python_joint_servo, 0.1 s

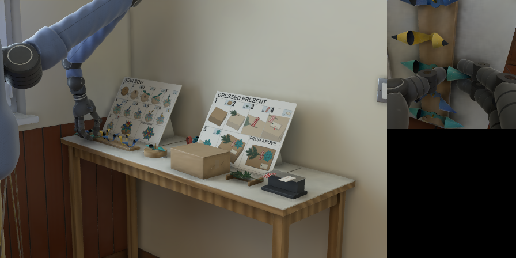R joints -41 132 15 130 -53 -11 29, 586 -485 32, 16 -24 -96, -53 80 -28, 16, tips 0 -19 176, 15 18 178, -15 19 178. Torso joints 609. Base. Camera -2056 -442 645, 96 -19 -22, -19 -98 1
arm.servo_j([-0.723, 2.308, 0.259, 2.267, -0.928, -0.190, 0.512])
arm.gripper.move(0.016)
arm.move_thumb(0.000, -0.019, 0.176)
arm.move_index(0.015, 0.018, 0.178)
arm.move_middle(-0.015, 0.019, 0.178)
torso.move(0.609)
base.move(0.000, 0.000, 0.000)

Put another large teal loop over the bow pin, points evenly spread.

arm.gripper.move(0.008)
arm.move_thumb(0.000, -0.015, 0.176)
arm.move_index(0.015, 0.013, 0.178)
arm.move_middle(-0.015, 0.015, 0.178)
